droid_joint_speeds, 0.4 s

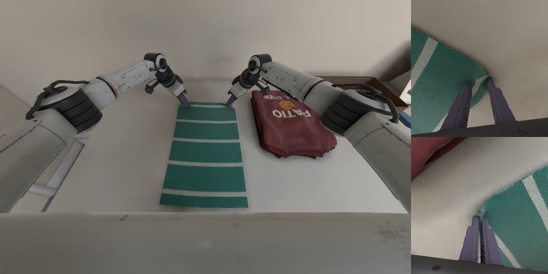R joints 74 16 -79 44 -98 63 -22, 679 -120 819, 25 26 -93, -73 68 -1, 5. L joints 75 12 -80 37 -95 63 -26, 687 105 819, 24 -27 -93, 75 66 0, 31. Torso joints 355. Base. Head 0 56. Camera 140 0 1312, 56 0 -83, 0 -100 0

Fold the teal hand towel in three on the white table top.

[0.00, 0.00, 0.00, 0.00, 0.00, 0.00, 0.00, 0.95, -0.01, 0.02, 0.00, 0.04, -0.01, -0.01, 0.03, 0.80, 0.000, 0.000, 0.000, 0.000, 0.00, 0.00]
